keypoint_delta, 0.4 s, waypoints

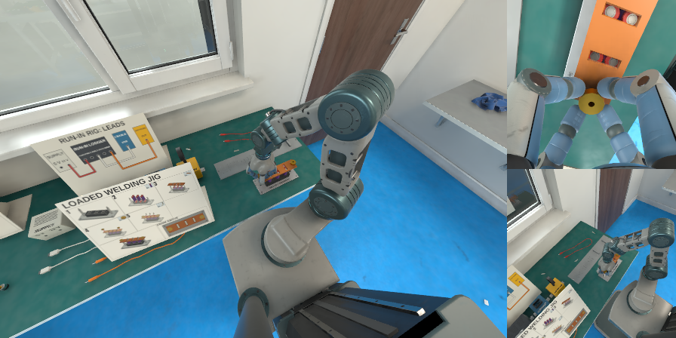R 35 667 391, 0 100 0, 0 0 -100, 26, tips 0 -23 157, 22 0 158, 0 22 157, -23 0 157. Base. Head -23 57. Camera 767, 0 84 54, 100 0 0

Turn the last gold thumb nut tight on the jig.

R500499500519501475482501525t500508496i485500493m500486492r514500493 E500500
